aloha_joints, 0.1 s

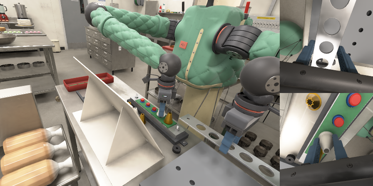R joints 98 5 -105 114 -89 74 -30, 506 221 907, 0 0 -100, -67 -74 0, 28. L joints 121 94 -121 134 88 -91 -47, 490 497 963, 0 0 -100, 100 5 0, 52. Torso joints 640. Camera 888 602 1273, -50 -73 -47, -84 53 7
[2.104, 1.639, -2.112, 2.332, 1.530, -1.584, -0.815, 0.47, 1.713, 0.088, -1.827, 1.990, -1.550, 1.286, -0.528, 0.26, 0.640]

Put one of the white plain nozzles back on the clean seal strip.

[2.103, 1.640, -2.112, 2.333, 1.528, -1.584, -0.815, 0.38, 1.710, 0.083, -1.844, 1.987, -1.558, 1.274, -0.527, 0.40, 0.642]
